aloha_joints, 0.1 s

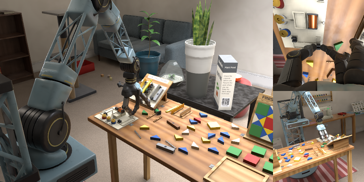R joints -20 37 0 109 -1 32 20, 662 216 54, 3 0 -100, 100 2 3, 10, tips 0 -18 176, 30 105 171, 0 15 178, -30 107 170. Torso joints 435. Base. Camera -212 -713 754, 64 65 -41, 71 -71 -2
[-0.343, 0.648, 0.007, 1.896, -0.026, 0.566, 0.349, 0.06, 0.000, -0.018, 0.176, 0.030, 0.105, 0.171, 0.000, 0.015, 0.178, -0.030, 0.107, 0.170, 0.435, 0.000, 0.000, 0.000]

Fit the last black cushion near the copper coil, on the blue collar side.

[-0.365, 0.663, 0.006, 1.894, -0.016, 0.548, 0.381, 0.00, 0.000, -0.014, 0.175, 0.030, 0.105, 0.171, 0.000, 0.010, 0.176, -0.030, 0.107, 0.170, 0.435, 0.000, 0.000, 0.000]
